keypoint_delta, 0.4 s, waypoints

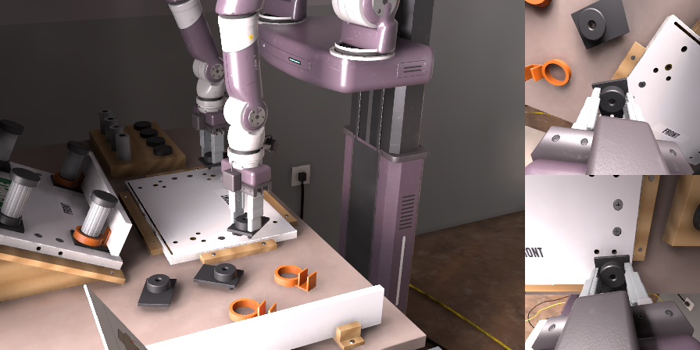R -122 601 1502, 0 100 1, -58 -1 81, 40. L -28 591 1130, 0 100 -1, -69 1 72, 40. Base. Camera 671, 0 40 92, 100 -1 0

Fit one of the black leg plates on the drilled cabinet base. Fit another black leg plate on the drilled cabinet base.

R504501487490499503510500492 L527502587534500507465500495 B500500500
